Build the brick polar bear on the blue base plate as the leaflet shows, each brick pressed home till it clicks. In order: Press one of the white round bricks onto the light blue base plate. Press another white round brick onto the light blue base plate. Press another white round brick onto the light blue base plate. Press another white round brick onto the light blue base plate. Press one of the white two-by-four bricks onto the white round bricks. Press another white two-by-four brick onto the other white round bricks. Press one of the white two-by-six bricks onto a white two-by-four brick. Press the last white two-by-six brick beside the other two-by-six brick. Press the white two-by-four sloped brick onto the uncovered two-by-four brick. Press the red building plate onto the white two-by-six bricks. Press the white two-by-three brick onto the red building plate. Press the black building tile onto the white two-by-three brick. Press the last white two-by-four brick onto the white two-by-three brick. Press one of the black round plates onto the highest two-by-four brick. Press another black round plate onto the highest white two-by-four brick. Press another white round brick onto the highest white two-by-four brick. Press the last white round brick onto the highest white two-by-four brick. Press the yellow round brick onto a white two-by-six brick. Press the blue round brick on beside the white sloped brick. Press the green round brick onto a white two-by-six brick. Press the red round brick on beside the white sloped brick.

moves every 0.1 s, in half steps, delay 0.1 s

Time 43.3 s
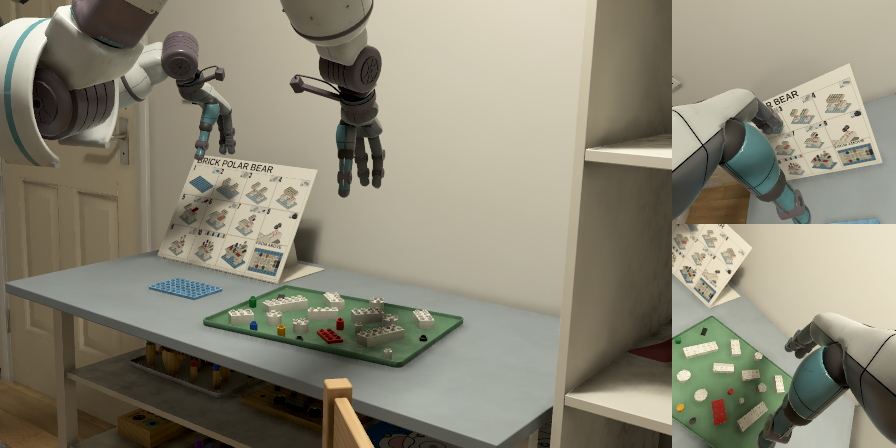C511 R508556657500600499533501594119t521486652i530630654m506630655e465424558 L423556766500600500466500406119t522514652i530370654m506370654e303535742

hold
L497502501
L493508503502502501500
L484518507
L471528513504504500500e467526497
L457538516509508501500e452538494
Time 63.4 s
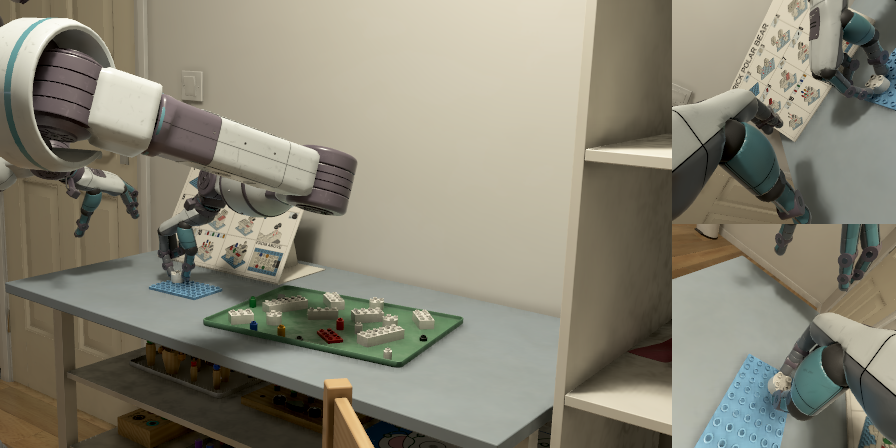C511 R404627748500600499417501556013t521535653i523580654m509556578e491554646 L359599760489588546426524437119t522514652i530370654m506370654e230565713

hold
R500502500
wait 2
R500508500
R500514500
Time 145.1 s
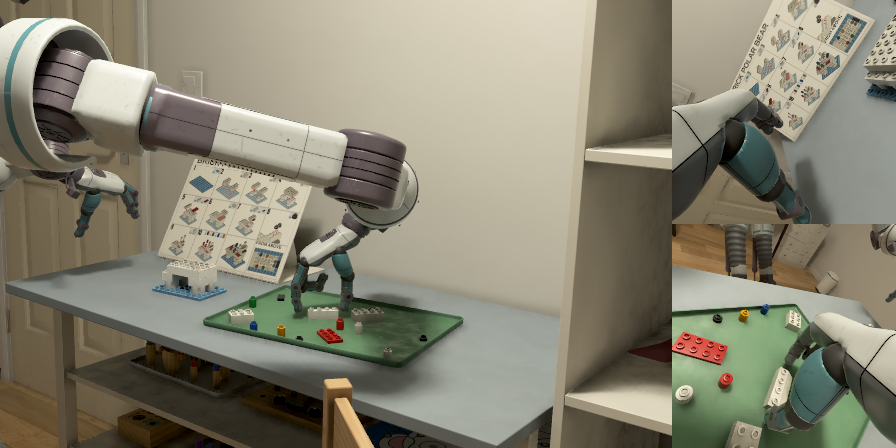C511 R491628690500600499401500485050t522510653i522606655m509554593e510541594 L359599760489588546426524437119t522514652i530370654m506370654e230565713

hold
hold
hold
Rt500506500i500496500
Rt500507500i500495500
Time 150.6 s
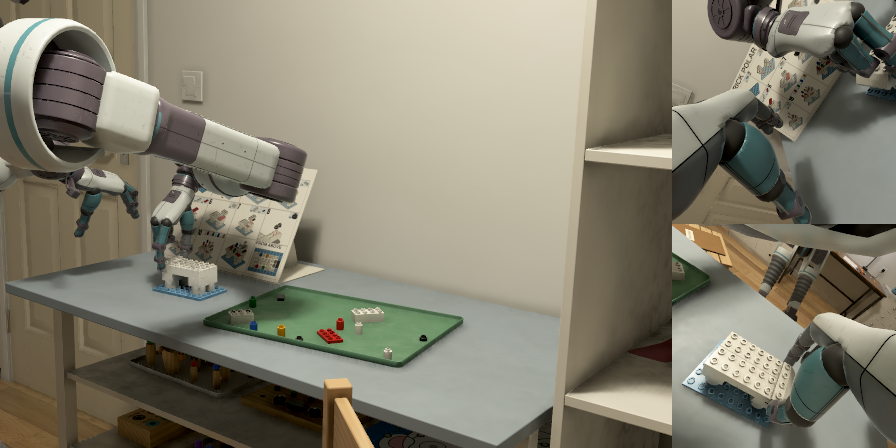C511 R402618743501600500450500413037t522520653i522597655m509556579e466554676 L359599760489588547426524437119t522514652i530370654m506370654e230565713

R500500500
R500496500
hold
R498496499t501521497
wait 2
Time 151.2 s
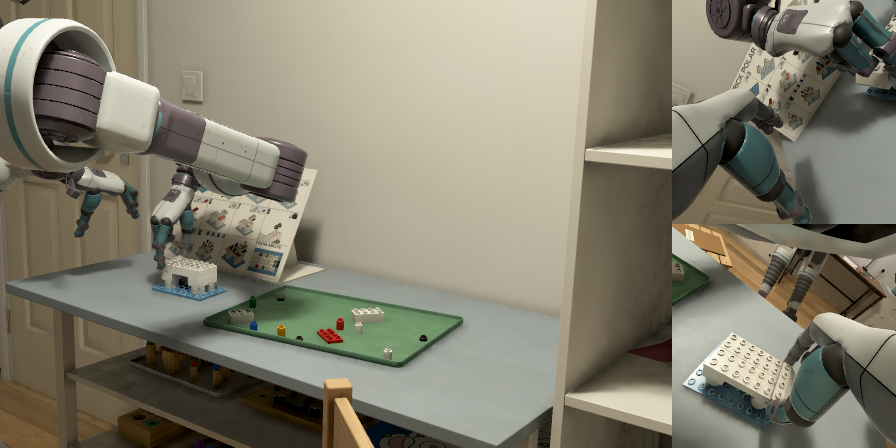C511 R402617743501600500450500413037t522520653i522597655m509556579e466553676 L359599760489588547426524437119t522514652i530370654m506370654e230565713

R500502500
R500504500
R500506500
R500506500
hold
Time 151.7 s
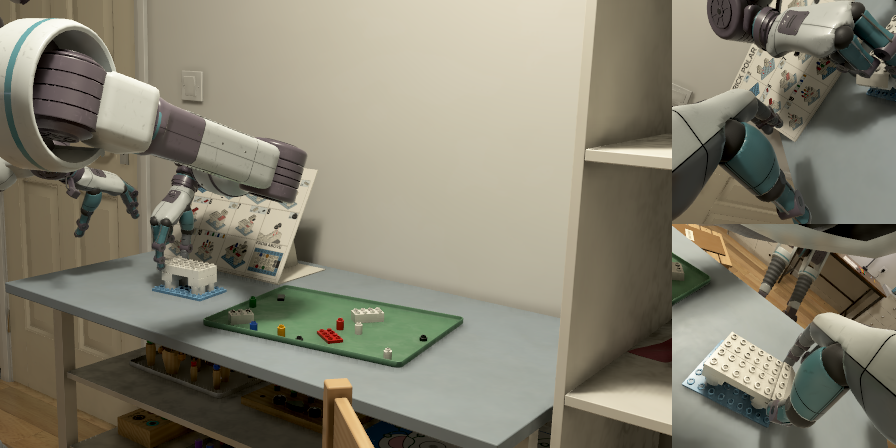C511 R402618743501600500450500413037t522519653i522597655m509556579e466554675 L359599760489588547426524437119t522514652i530370654m506370654e230565713

hold
hold
R502512501
R502516501
R502516501
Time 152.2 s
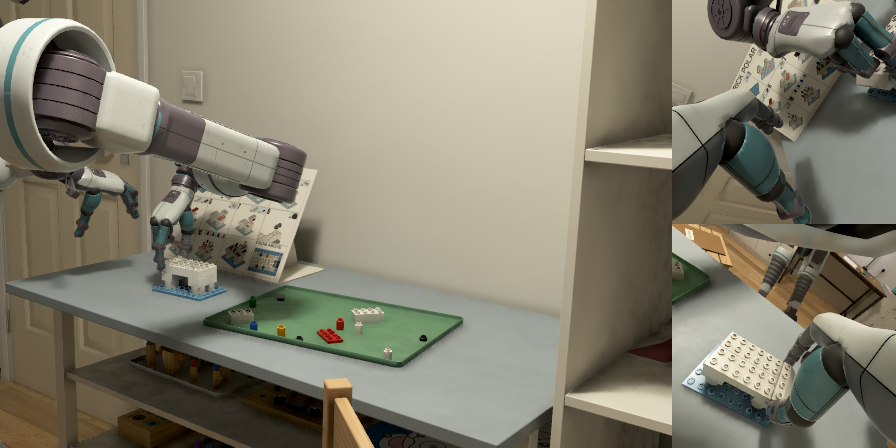C511 R402619743501600500450500413037t522520653i522597655m509556579e466554675 L359599760489588547426524437119t522514652i530370654m506370654e230565713

R502514501
R500516500
hold
R502516501
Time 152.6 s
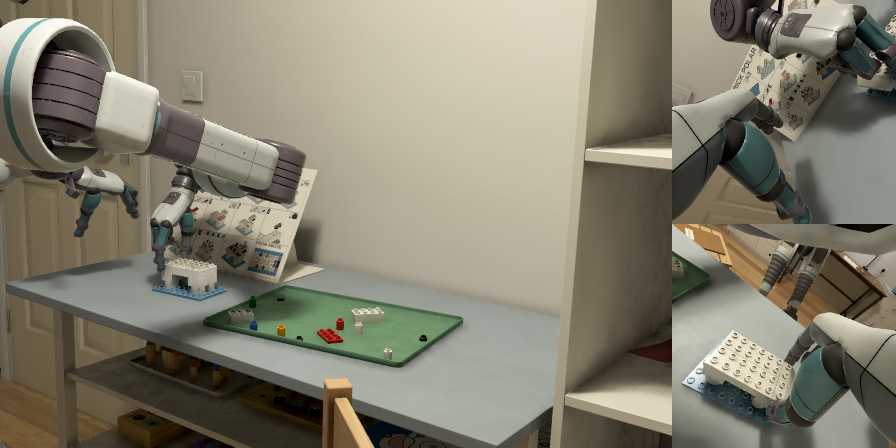C511 R402619743501600500450500413037t522519653i522597655m509556579e466554675 L359599760489588547426524437119t522514652i530370654m506370654e230565713

hold
hold
R502500501t501511499i501489499
R500498500t500501500i500499500
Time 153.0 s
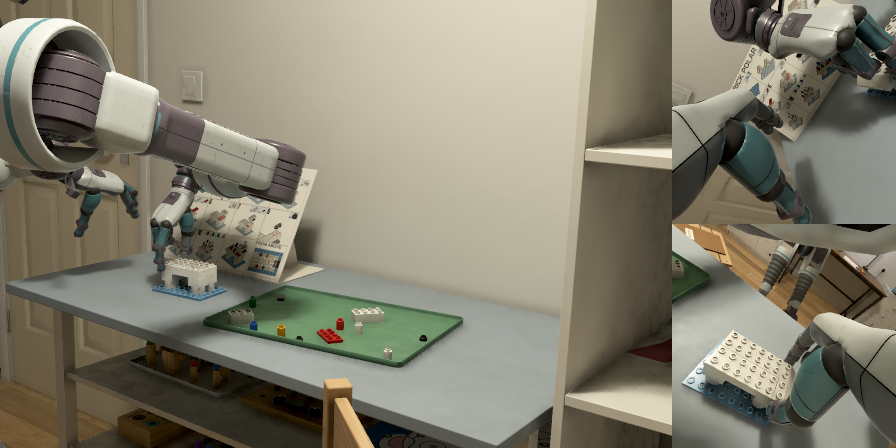C511 R402619743501600500450500413037t522519653i522597655m509556579e466554675 L359599760489588547426524437119t522514652i530370654m506370654e230565713

R500500500t500499500i500501500
hold
Ri500501500
R500498500t500499500
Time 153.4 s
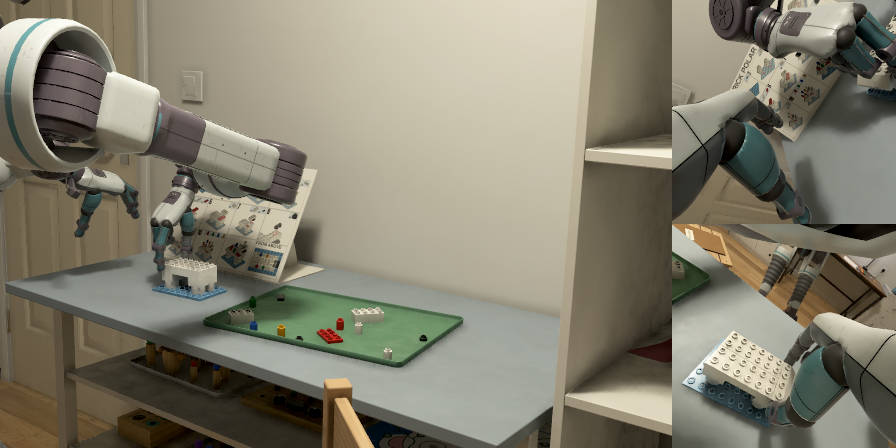C511 R402619743501600500450500413040t522517653i522599655m509556579e466554675 L359599760489588547426524437119t522514652i530370654m506370654e230565713

R500484500t500495500i500505500m500500501
R500470500t500492500i500508500m500499506
R500466500t500494500i500506500m500498509
R500470500t500497500i500501500m500498509e506472506
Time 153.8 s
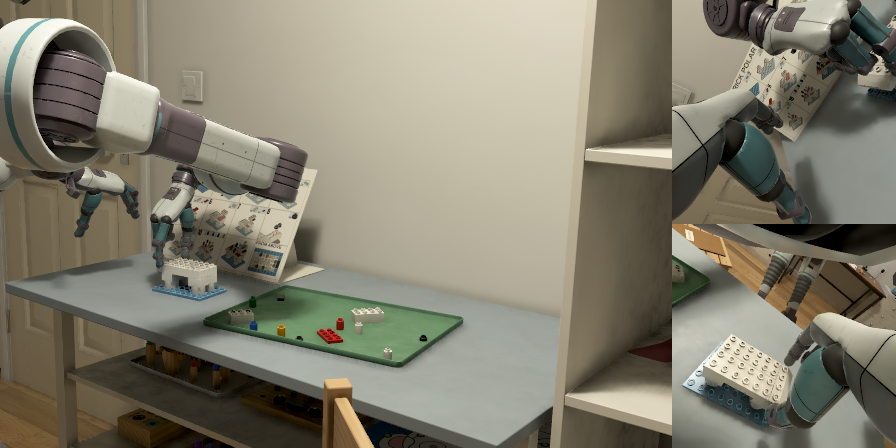C511 R402614743501600500450500413048t522512653i522605655m509555582e467552676 L359599760489588547426524437119t522514652i530370654m506370654e230565713

R500482500t499500500m500500507e506474506
Rm500501505e503488502
hold
Rm500500502
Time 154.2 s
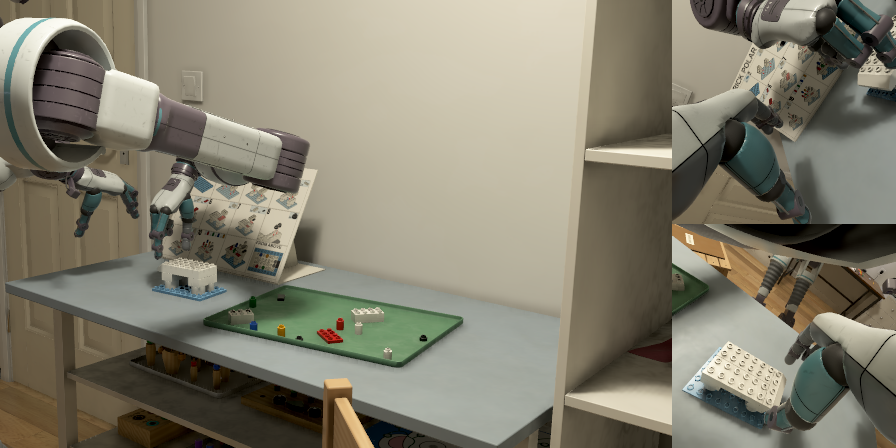C511 R402611743501600500450500413049t521511653i522605655m509554591e468549676 L359599760489588546426524437119t522514652i530370654m506370654e230565713

hold
Rt500498500i499504500
Rt500490501i499512501
Rt501482500i500518500
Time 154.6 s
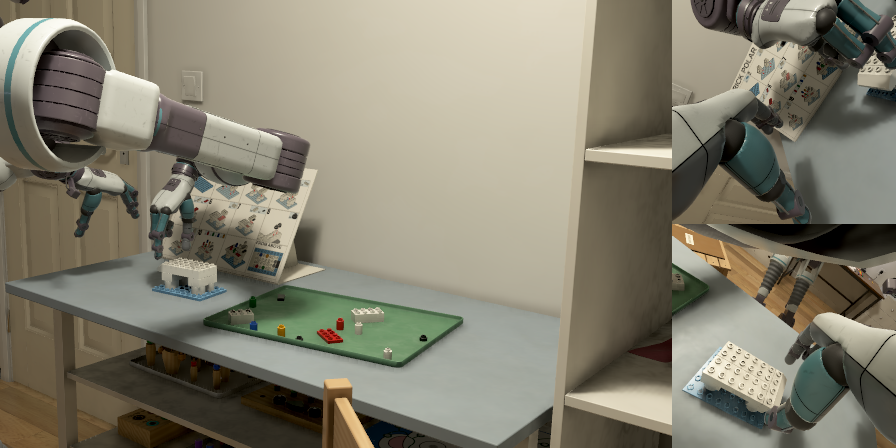C511 R402611743501600500450500413054t521508654i521610655m509554593e468549676 L359599760489588547426524437119t522514652i530370654m506370654e230565713

Rt501480499i501516499
Rt501485498i501512497
Rt500492498
hold
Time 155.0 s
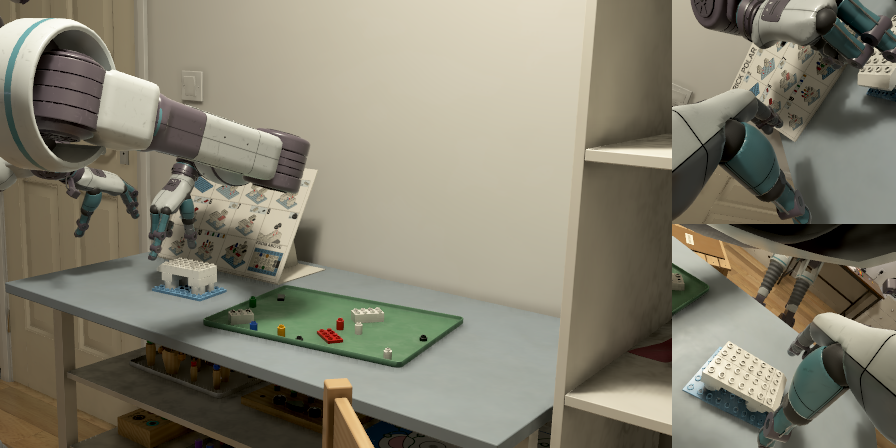C511 R402611743501600500450500413082t522487652i522626654m509554593e468549676 L359599760489588547426524437119t522514652i530370654m506370654e230565713

hold
hold
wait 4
R509482493500504500500t500509502i500496501
R520466482500510500500t500512502i500493501
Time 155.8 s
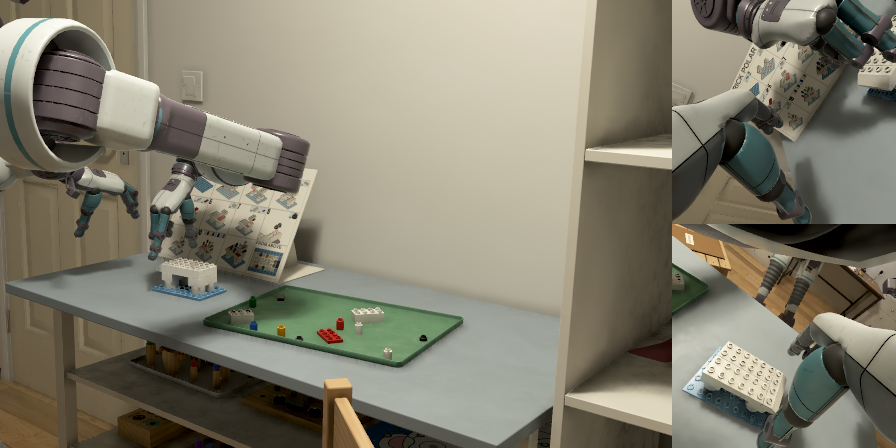C511 R403610742501600500449500414081t522488652i522624654m509554593e469549675 L359599760489588546426524437119t522514652i530370654m506370654e230565713

R541464464500516500500t500514501i500491500
R559472444499518502500t499512500i499493499e567490435
R572480434499518502500t499510499e576488420
R580486429499516502500t500510500i500495499e574490412
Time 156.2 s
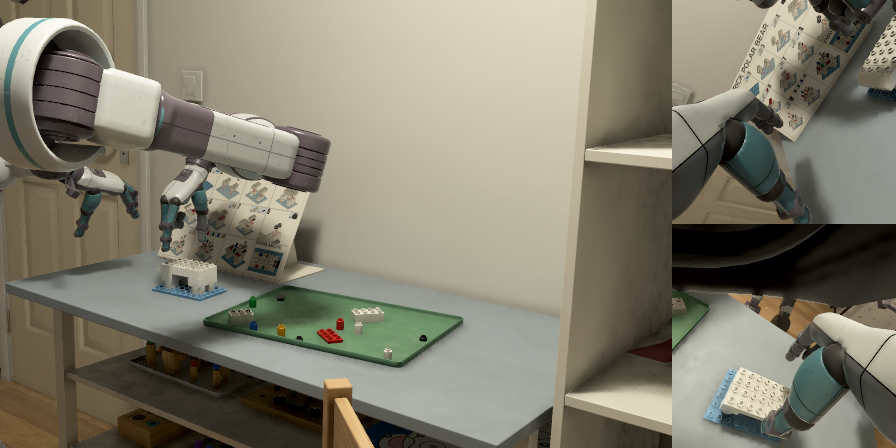C511 R415603732501600500439501421059t521504653i521612655m509554593e483546662 L359599760489588547426524437119t522514652i530370654m506370654e230565713

R579492426499516502500t500508498i500493499e570492407
R581494427497514501500t501510493i500491496e564490405
R581496427497512501500t502511485i501490491e557488406
R581496427500512500500t503510482i502490486e550486404
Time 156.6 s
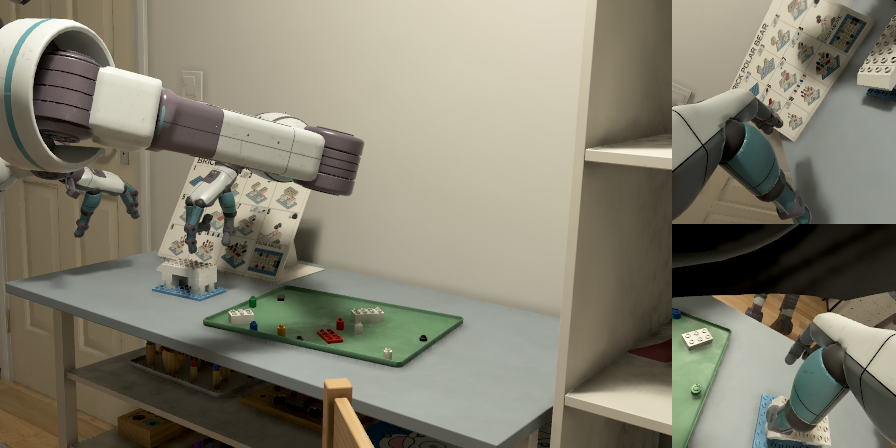C511 R432602716501600500431500428040t522518646i522601651m509554593e497544641 L359599760489588546426524437119t522514652i530370654m506370654e230565713

R579498426500512500500t502507487i503491485e545482406
R579500426497510501500t500507493i502491489
R581500427497510501500t500506498i501495495
R580500429497510501500t500503500
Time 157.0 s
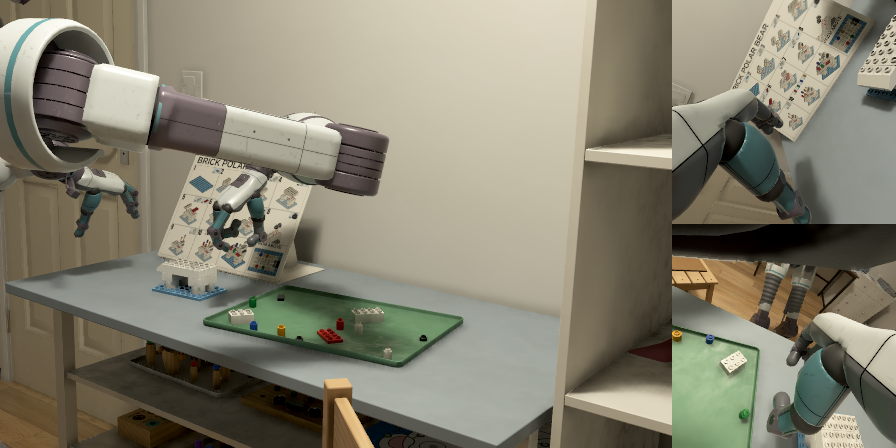C511 R450601700501600500425500434024t524527633i525589635m509554593e506540619 L359599760489588546426524437119t522514652i530370654m506370654e230565713

R580502429498510499500i500496500
R581504427500510500500t500499500e521470407
R579508426500510500500t500502500e516468407
R578510428498512499500t500503499i500498499e510474413
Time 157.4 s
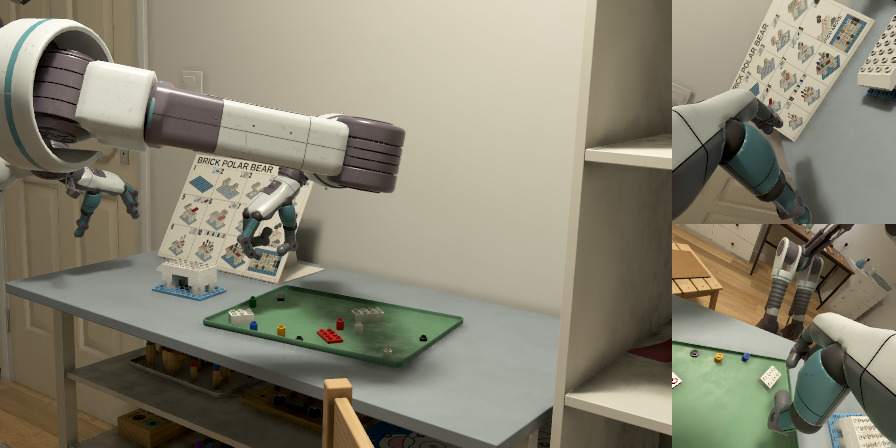C511 R468602684500600500420500440022t524528633i525586635m509554593e511534598 L359599760489588546426524437119t522514652i530370654m506370654e230565713

R578516428498514499500t500501500i500500499e507474415
R580520429500514500500t500501500i500501500e503472418
R576526431500514500500
R572534434500516500500i500500501
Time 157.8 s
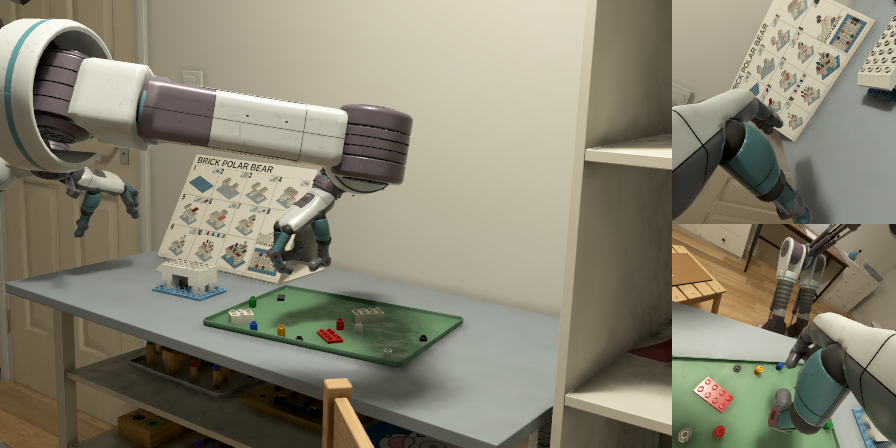C511 R485607668500600500414500449020t524530633i525586635m509554593e512528580 L359599760489588547426524437119t522514652i530370654m506370654e230565713

R563544442498516499500
R552550456498514499500
R534552471500512500500
R520550482500510500500
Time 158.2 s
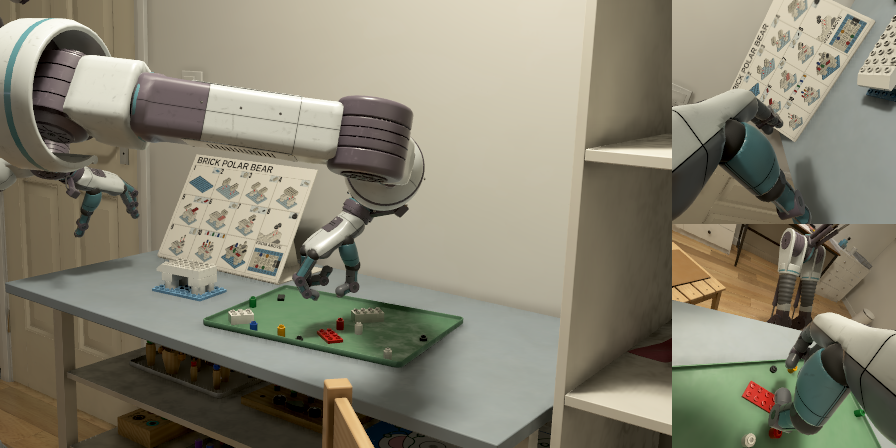C511 R496617658500600499409499459019t524530633i525586635m509554593e511527571 L359599760489588546426524437119t522514652i530370654m506370654e230565713

R510540492
R502530497501502498500
R500516500
hold
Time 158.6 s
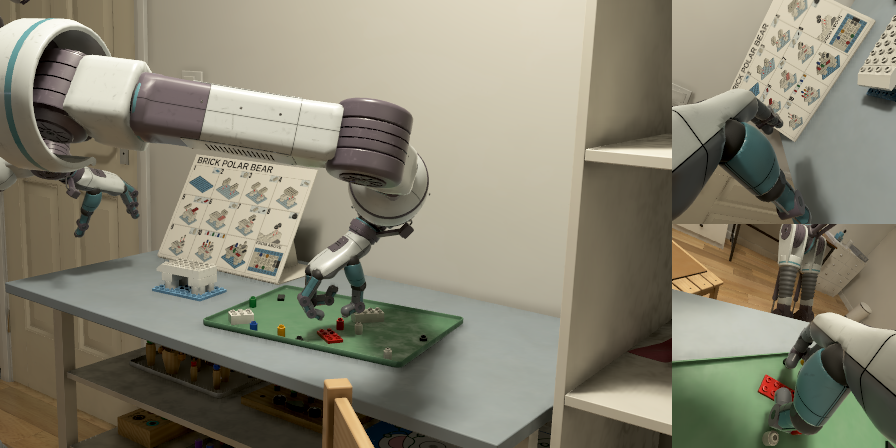C511 R497624657500600499408500461019t524530633i525586635m509554593e511528571 L359599760489588546426524437119t522514652i530370654m506370654e230565713

hold
hold
R502504492500502500500
R505510484
R504520486
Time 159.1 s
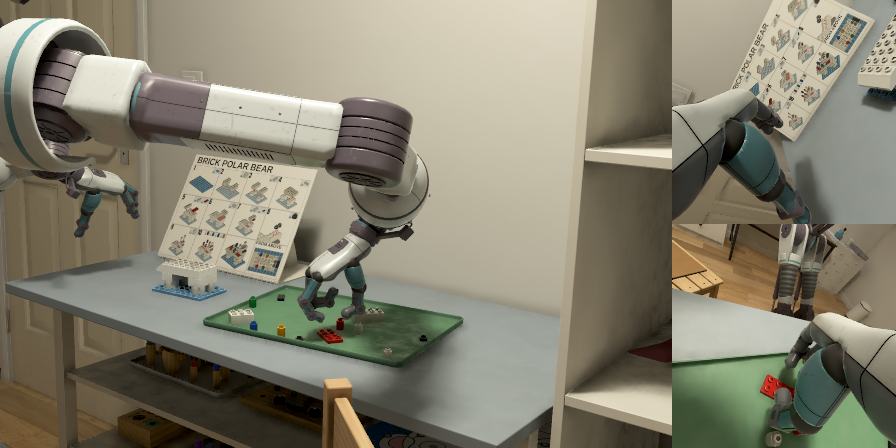C511 R498625655500600499407500462019t524530633i525586635m509554593e511527570 L359599760489588546426524437119t522514652i530370654m506370654e230565713

R502528492
R501528498
R500524500
R500520500
